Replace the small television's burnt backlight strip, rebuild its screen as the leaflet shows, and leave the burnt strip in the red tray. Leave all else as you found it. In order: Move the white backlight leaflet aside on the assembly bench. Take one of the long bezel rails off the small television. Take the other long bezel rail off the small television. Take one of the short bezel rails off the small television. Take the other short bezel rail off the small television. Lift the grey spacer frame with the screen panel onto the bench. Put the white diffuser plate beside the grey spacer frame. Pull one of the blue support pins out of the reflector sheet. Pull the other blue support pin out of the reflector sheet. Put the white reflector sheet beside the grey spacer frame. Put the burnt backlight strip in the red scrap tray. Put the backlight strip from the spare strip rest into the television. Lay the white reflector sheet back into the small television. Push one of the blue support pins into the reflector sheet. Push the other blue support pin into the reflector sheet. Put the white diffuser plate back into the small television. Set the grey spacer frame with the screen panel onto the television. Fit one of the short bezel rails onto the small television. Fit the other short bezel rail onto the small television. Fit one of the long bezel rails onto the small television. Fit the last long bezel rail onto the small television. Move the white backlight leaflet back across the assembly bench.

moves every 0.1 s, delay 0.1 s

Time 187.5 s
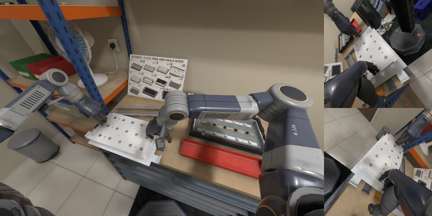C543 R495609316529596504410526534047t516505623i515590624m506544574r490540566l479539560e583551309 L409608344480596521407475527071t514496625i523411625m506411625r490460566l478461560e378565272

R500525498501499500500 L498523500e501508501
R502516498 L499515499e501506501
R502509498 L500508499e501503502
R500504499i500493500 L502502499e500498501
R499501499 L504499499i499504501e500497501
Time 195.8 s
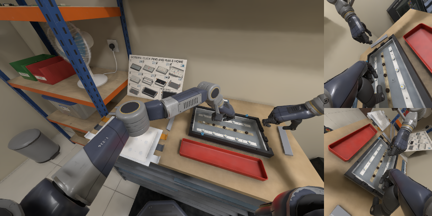C543 R632602326521597507409517538025t516519606i516575608m506544574r490540566l479539560e624566245 L577610344507598518400506505010t518471607i518435607m506457574r490460566l478461559e474565308

R520499496 L523516500
R509499498 L510522500
R502499499 L501520501
L499514499
L498507499
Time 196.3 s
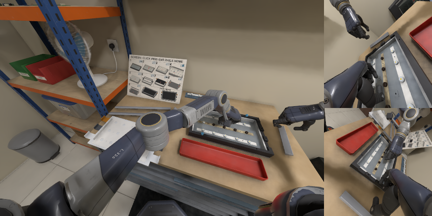C543 R640601325521597507409517537025t516519606i516575608m506544574r490540566l479539560e623564248 L586618345508598518400508504010t518471607i518435607m506457574r490460566l478461559e490568298

hold
hold
L498500498
hold
hold
hold
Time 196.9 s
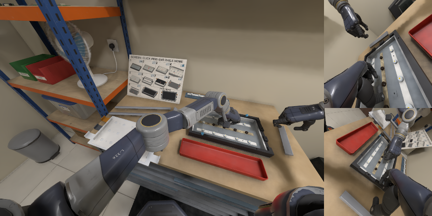C543 R640601325521597507409517537025t516519606i516575608m506544574r490540566l479539560e623564248 L586619345508598519400508504010t518471607i518435607m506457574r490460566l478461559e490569298

hold
R498500498
R497500498
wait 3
L498503499
L497507499
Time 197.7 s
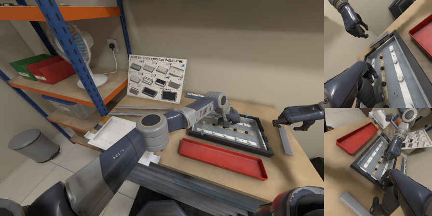C543 R640601325521597507409517537025t516519606i516575608m506544574r490540566l479539560e623564248 L586619345508598519400508504010t518471607i518435607m506457574r490460566l478461559e490569298

L497510498499500499500
L497510499
L497508499
L498505498
L498503498
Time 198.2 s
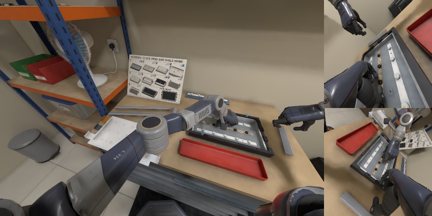C543 R640601325521597507409517537025t516519606i516575608m506544574r490540566l479539560e624564248 L586624345509598517400509504010t518471607i518435607m506457574r490460566l478461559e490571297

hold
hold
Lt500496500i500504500
Lt500495500i500505500
hold
Li501505500
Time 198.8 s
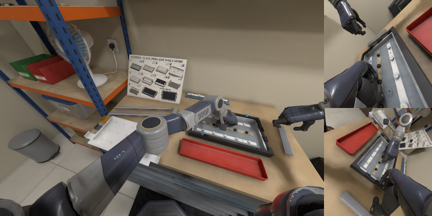C543 R640601325521597507409517537025t516519606i516575608m506544574r490540566l479539560e623564248 L586624345509598518400509504006t518468607i518438608m506457574r490460566l478461559e490572297

Li501505500
Lt500504500i501505500
R499500499 Lt500501499i500501499
Lt500498498i500502498m500500498r500500499l501500499
Li500502498m500500497r500500497l501500497
Lt500496499i500503499m500500497
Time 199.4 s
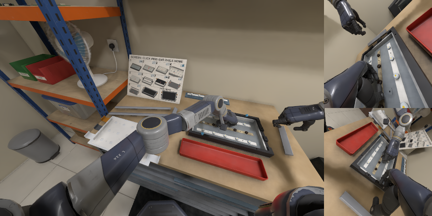C543 R640601325521597507409517537025t516519606i516575608m506544574r490540566l479539560e623564248 L586624345509598518400509504003t517468606i519443607m506457574r490460566l479461559e490572297

Li501504499m500500497r500500497
R499500499 Lm500500497r500500497l500500498
Li501504498m500500497l500500498
L498500498m500500497r500500497l500499498
L498499498
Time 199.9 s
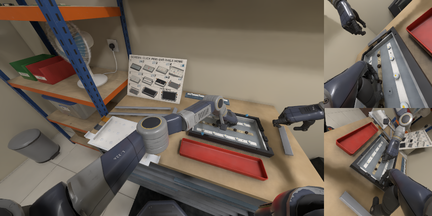C543 R640601325521597507409517537025t516519606i516575608m506544574r490540566l479539560e624564248 L586624345509598518400509504002t517467606i519442608m506457569r490460561l479460555e490572298

L498497498m500500497r500499498l500499498
L498495498
L498494499
L499494498m500499499r499499499
L499494498
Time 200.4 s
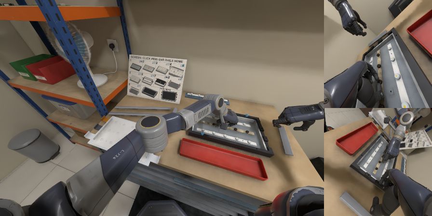C543 R640601325521597507409517537025t516519606i516575608m506544574r490540566l479539560e624564248 L586622345509598518400509504002t517467606i519442608m506457565r490459558l478459553e489571298

L498494498
hold
hold
hold
hold
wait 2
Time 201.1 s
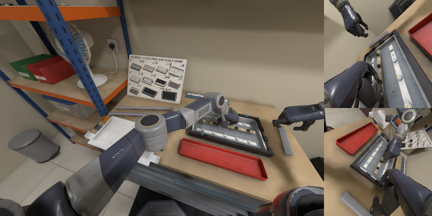C543 R640601325521597507409517537025t516519606i516575608m506544574r490540566l479539560e623564248 L586620345509598518400509504003t517467607i519442608m506456565r490458558l478459552e489570298

L498495498
L498489498
L496481495
L494475489
L489473481499499501500e477485516
L483475471
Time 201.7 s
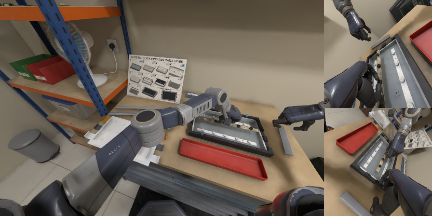C543 R639601325521597507409517537025t516519606i516575608m506544574r490540566l479539560e623564248 L585613343509598518400509504003t517467607i519442608m506456565r490458558l478459552e485567302

L478481463499500502500
L477487459499500502500
L476497456498499502500
L476504456e475492509
L477512458498500502500e478495506
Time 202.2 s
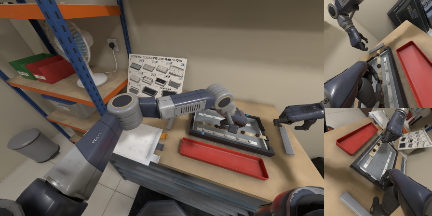C543 R640600325521597507409517537025t516519606i516575608m506544574r490540566l479539560e624563248 L574603324506598516400506502003t517467607i519442608m506456565r490458558l478459552e467559311

L478519460498500502500e484498504
L481526467e488505503
L487527475499500501500e492508502
L492530484e498510501
L496531493t501498499i500503499
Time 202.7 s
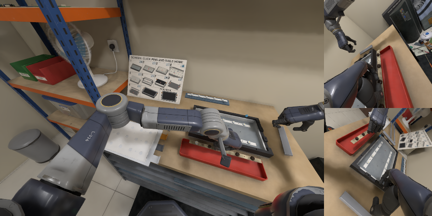C543 R640602325521597507409517537025t516519606i516575608m506544574r490540566l479539560e624564248 L564615305504599514400504501003t517467607i519442608m506456565r490458558l478459552e459561313

L498524498t501499499i500502499m500500502r500500501l500500501
L499517499r500500502
L499511499t500499499m500500502l501500502
L499506499m500500502
hold
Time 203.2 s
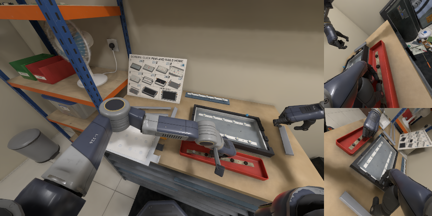C543 R640601325521597507409518537025t516519606i516575608m506544574r490540566l479539560e624563248 L563626304503599514400503501002t518467606i518442608m506456566r490459559l478459554e459566313

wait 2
L499501499i500501500
Lt500501500i500499500
Lt500503500i500498500
Lt500505502i499496500
Lt500505501i499495500m500500499
Lt499502500i499495500m500500502r500500502l500500502
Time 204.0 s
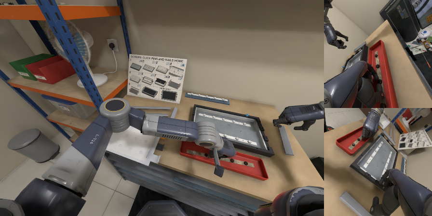C543 R640601325521597507409517537025t516519606i516575608m506544574r490540566l479539560e624563248 L563626304503599514400503501006t518469607i518440608m506456568r490458560l479459554e459566313

Lm500501504r500502503
L499499499m500500505r500502503
L499495499m500500504r500501503l500500502
L499488499
R498500500 L499476499m500500502r500500502e499484501
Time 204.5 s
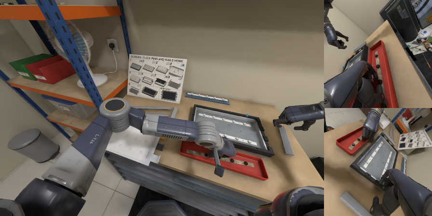C543 R640601325521597507409517537025t516519606i516575608m506544574r490540566l479539560e624563248 L563625304503599514400503501011t517471607i517435608m506456572r490460563l478459557e458566313

R497500502t500504500i500496500 L497466499t500504500i500496500r500500502l500501501e499480501
R492501509501501501500t501509500i500495500e499496503 L493466503500500501500t499511501i499488499e495482501
R486502518503502501500t501509500e499502511 L489473508500501501500t497515507i497480510e491487501
R480503530504503501500i501495500e498507518 L484483513500503502500t498517514i498480516l501501501e486494502
R475503538504504501500t500499500i501495500e497505523 L479490518500504503500t499514514e485495502
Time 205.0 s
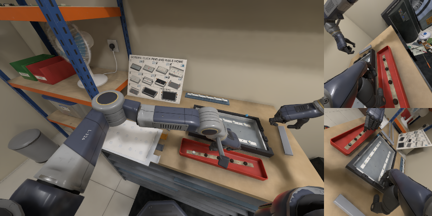C543 R637602329521598508409516539015t517526606i517570608m506544574r490540566l479539560e623564250 L560610306503599514400502502026t516481609i516423610m506456574r490460566l478460558e456559314

R472504541505504502500t500498500e496504526 L477496520500503503500
R471504542505504502500t500499500i500498500e494505526 L477497520500503503500t500503503
R471504542505504501500t500499500i500498500l500500499e493503527 L477497519500504503500
R472504542506504501500t500503499i500495499m500500498r500500498l500500498 L477497519501504503500t500501500
R472503541506505501500t500501500i500498500m500499500r500500499l500500499 L477496520501503503500
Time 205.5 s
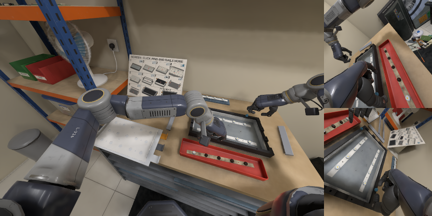C543 R622604352518597514412510547013t517527606i518565608m506544574r490540566l479539560e621566263 L549607316498599514400497509046t515494623i515410624m506456574r490460566l479461559e446558314

R472504541506505501500t500502500i500501500m500500501l501500500 L477496520500504503500
R471504542506504501500m500500501r500500501e487502529 L477497519500504503500
R471504542505504501500e485498529 L477497519501503503500
R472504542505504501500 L477497519501503503500
R472504542506504501500 L477496519501504503500
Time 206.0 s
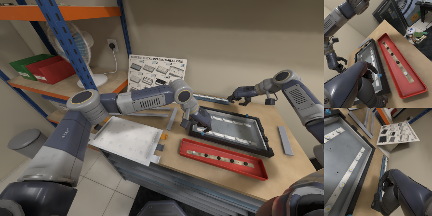C543 R607606376518596522416503554010t517529606i518565608m506543574r490540566l479539559e615568278 L536605327494599515402492516047t515496623i515410624m506456574r490460566l479461559e438559314

R471504542506504500500 L477496520501504503500
R471504541506504500500 L477497519500504503500
R472504541506504500500e472497531 L477497519500503503500e494496498
R472504541506504500500 L478496519501503503500e495493499
R474506538505504500500 L479496517502503503500
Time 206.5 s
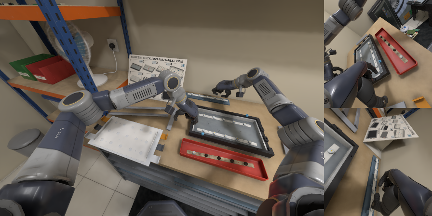C543 R593608400518594530420496561010t517529606i518565608m506543574r490540566l479539559e602569295 L524602338490598516403487522048t515496623i515410624m506456574r490460566l479461559e433559313

R478510532505504500500 L482497514501503502500
R486516521 L488499509
R493521510502501499500 L493500504500501501500
R497519502 L497500501
R499513499
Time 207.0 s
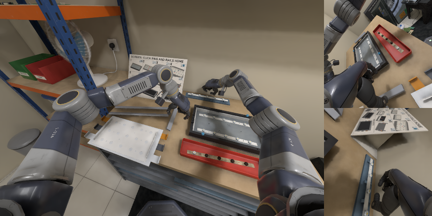C543 R583615415520592534424492564010t517529606i518565608m506543574r490540566l479539559e588570306 L517601345488598518405483526048t515496623i515410624m506456574r490460566l479461559e431558313

R499506498
hold
R499500498
hold
hold
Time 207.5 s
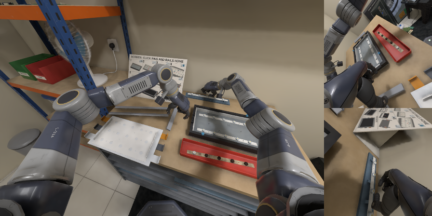C543 R583619415520592535424492564010t517529606i518565608m506543574r490540566l479539559e587572306 L517601346487598518405483527048t515496623i515410624m506456574r490460566l479461559e431558313

hold
hold
L498501499
R499499497 L497501499
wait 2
R498500498
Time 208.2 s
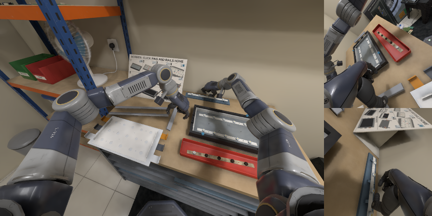C543 R583618415520592535424492564010t517529606i518565608m506543574r490540566l479539559e587572306 L516601346487598518405483527048t515496623i515410624m506456574r490460566l479461559e430558313

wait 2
R499503498
R500506499
R500509499500500501500
R500511499
R500509498
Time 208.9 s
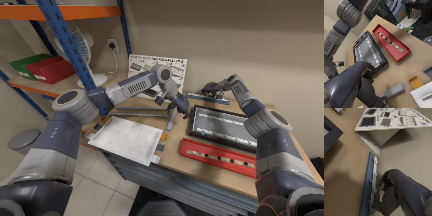C543 R584621415519592534424492564010t517529606i518565608m506543574r490540566l479539559e586573307 L516601346487598518405483527048t515496623i515410624m506456574r490460566l479461559e431558313

R499505498
hold
R498500498
Rt500504500i500496500
Ri500495500
Rt501504500
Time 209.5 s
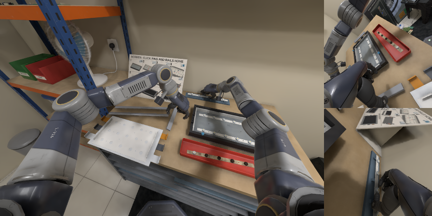C543 R584623416519592535424492564009t517530606i518564608m506543574r490540566l479539559e585574307 L516601346487598518405483527048t515496623i515410624m506456574r490460566l479461559e430558313

Ri501495500
Rt501502500i501495500
Rt500500501i500499500
Rt500500499i500499498m500500499r500500499
Rt500502498i500497497m500500497r500500497l500500498
hold
Rt501503499i501496499m500500497r500500497l501500497
